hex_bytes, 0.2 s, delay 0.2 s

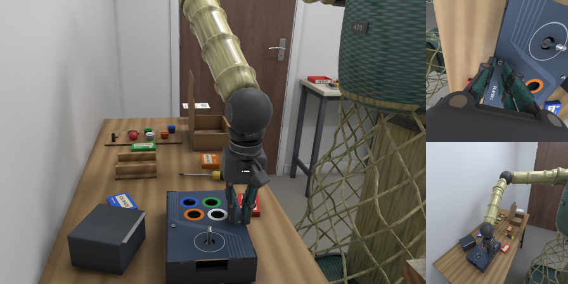R 70 413 615, -1 100 8, -100 0 -7, 17. Base. Camera 495, 1 38 92, 100 -3 0

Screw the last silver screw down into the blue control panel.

80A8047FD804800819FF1800800800
